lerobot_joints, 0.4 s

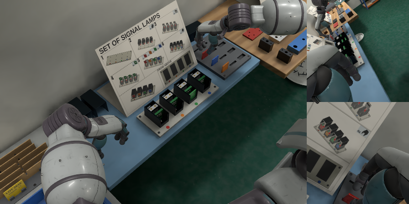R joints 80 58 -63 113 42 -70 55, 734 -268 73, 0 0 -100, 100 -2 0, 19, tips 21 39 153, 30 78 154, 6 78 154. L joints 110 77 -88 105 122 -70 -71, 597 381 166, 1 0 -100, 1 100 0, 62, tips 21 -16 153, 30 -99 155, 5 -99 155. Torso joints 440. Base. Camera 62 722 1173, 44 -44 -78, -71 -71 0
{"right_j1.pos": 80.5, "right_j2.pos": 58.2, "right_j3.pos": -62.9, "right_j4.pos": 112.5, "right_j5.pos": 41.8, "right_j6.pos": -69.6, "right_j7.pos": 55.2, "right_grip.pos": 16, "right_thumb_x.pos": 21.3, "right_thumb_y.pos": 38.7, "right_thumb_z.pos": 153.2, "right_index_x.pos": 29.6, "right_index_y.pos": 77.5, "right_index_z.pos": 154.2, "right_middle_x.pos": 5.6, "right_middle_y.pos": 77.9, "right_middle_z.pos": 154.3, "left_j1.pos": 110.0, "left_j2.pos": 77.1, "left_j3.pos": -88.4, "left_j4.pos": 104.6, "left_j5.pos": 122.0, "left_j6.pos": -70.0, "left_j7.pos": -70.8, "left_grip.pos": 52, "left_thumb_x.pos": 21.1, "left_thumb_y.pos": -16.5, "left_thumb_z.pos": 153.0, "left_index_x.pos": 29.8, "left_index_y.pos": -99.2, "left_index_z.pos": 154.8, "left_middle_x.pos": 5.4, "left_middle_y.pos": -99.0, "left_middle_z.pos": 154.6, "t1.pos": 440.3, "forward.pos": 0.0, "left.pos": 0.0, "turn_left.pos": 0.0}

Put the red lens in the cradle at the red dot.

{"right_j1.pos": 79.3, "right_j2.pos": 57.9, "right_j3.pos": -63.2, "right_j4.pos": 111.9, "right_j5.pos": 40.5, "right_j6.pos": -68.6, "right_j7.pos": 55.5, "right_grip.pos": 16, "right_thumb_x.pos": 21.2, "right_thumb_y.pos": 38.5, "right_thumb_z.pos": 153.2, "right_index_x.pos": 29.6, "right_index_y.pos": 76.8, "right_index_z.pos": 154.2, "right_middle_x.pos": 5.6, "right_middle_y.pos": 78.3, "right_middle_z.pos": 154.9, "left_j1.pos": 110.0, "left_j2.pos": 77.1, "left_j3.pos": -88.4, "left_j4.pos": 104.6, "left_j5.pos": 122.0, "left_j6.pos": -70.0, "left_j7.pos": -70.8, "left_grip.pos": 52, "left_thumb_x.pos": 21.3, "left_thumb_y.pos": -16.5, "left_thumb_z.pos": 152.9, "left_index_x.pos": 29.7, "left_index_y.pos": -99.4, "left_index_z.pos": 154.9, "left_middle_x.pos": 5.4, "left_middle_y.pos": -99.1, "left_middle_z.pos": 154.6, "t1.pos": 440.3, "forward.pos": 0.0, "left.pos": 0.0, "turn_left.pos": 0.0}
